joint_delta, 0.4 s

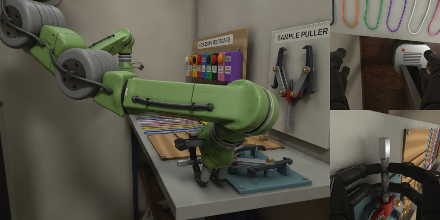R joints 40 11 31 45 159 151 0, 460 -318 21, 6 74 -66, 5 66 75, 6, tips 18 -11 129, 18 11 130, -18 11 130, -18 -11 129. L joints 27 -32 79 69 65 -154 129, 393 355 119, 0 0 -100, 0 -100 0, 126, tips 18 74 147, 18 -74 147, -18 -74 147, -18 74 147. Torso joints 788. Base. Camera 202 -838 259, 30 94 -18, 95 -31 -1

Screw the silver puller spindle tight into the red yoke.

R457427555599430467569504t500497500i500502500m500503500r500497500 L500501499500500501499500 B500500500
